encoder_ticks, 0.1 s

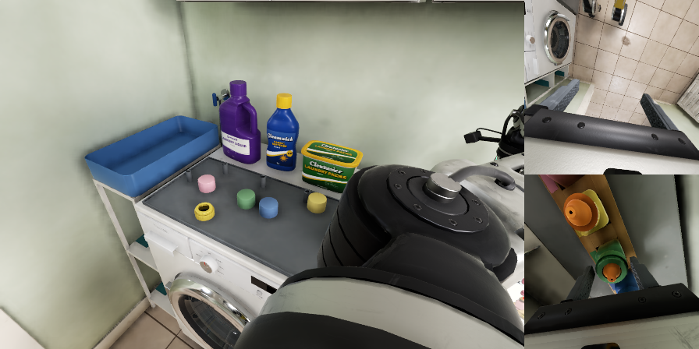R joints 98 133 -95 36 -94 86 -80, -187 -738 119, 0 0 -100, -28 -96 0, 64. L joints 152 29 -120 90 -39 97 -130, 379 140 451, 0 0 -100, 0 100 0, 110. Torso joints 472. Base. Head -63 34. Camera 80 -79 513, 37 -74 -56, -89 -45 0
3162,3558,969,2457,979,3029,1135,64,3773,2374,683,3073,1605,3154,571,110,472,0,0,2048,1330,2439

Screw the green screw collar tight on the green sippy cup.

3155,3557,960,2457,994,3024,822,64,3773,2374,683,3073,1605,3154,571,110,472,0,0,2048,1330,2439
